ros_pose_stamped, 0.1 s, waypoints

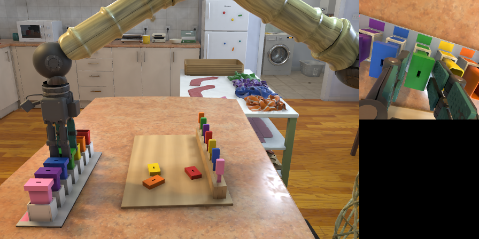R 850 -634 102, 0 0 -100, -66 -75 0, 39. Base. Camera 1112 126 454, -62 -71 -34, -75 66 1
pose: {position: {x: 0.8504, y: -0.6336, z: 0.1024}, orientation: {x: 0.936, y: -0.352, z: 0.000, w: 0.000}}
gripper: {position: 0.0385}
base: {forward: 0.0000, left: 0.0000, turn_left: 0.000}

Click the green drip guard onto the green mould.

pose: {position: {x: 0.8504, y: -0.6336, z: 0.1184}, orientation: {x: 0.936, y: -0.352, z: -0.001, w: -0.003}}
gripper: {position: 0.0383}
